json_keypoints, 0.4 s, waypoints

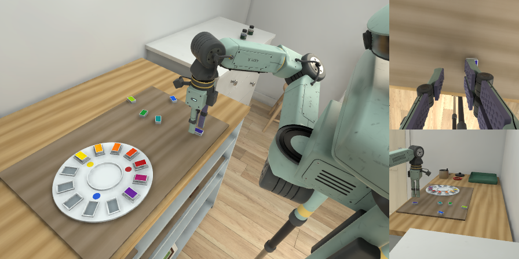R 526 -50 71, 0 1 -100, 13 -99 -1, 30. Base. Camera 274 431 543, 34 -66 -67, -82 -55 12
{"arm": {"points": [525.6, -51.0, 191.2, 522.9, -25.5, 71.4, 529.1, -74.6, 71.1]}, "base": [0.0, 0.0, 0.000]}

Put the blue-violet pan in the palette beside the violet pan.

{"arm": {"points": [525.9, -81.9, 177.2, 522.6, -57.3, 57.2, 529.2, -106.4, 57.2]}}
